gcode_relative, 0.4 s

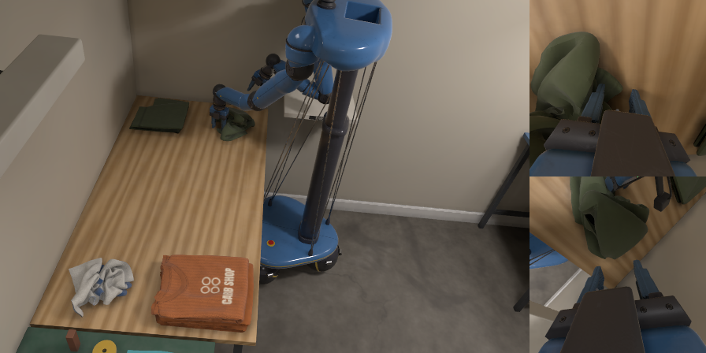R 335 -246 201, 37 -4 -93, 87 -34 36, 55. L 491 -116 24, 0 0 -100, 99 -11 0, 46. Base. Camera -34 1851 1479, 9 -75 -66, -97 -20 10

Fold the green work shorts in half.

T2 G91 G1 X-1.9 Y4.4 Z-5.0 A0.0 B0.0 C0.0 S46.1
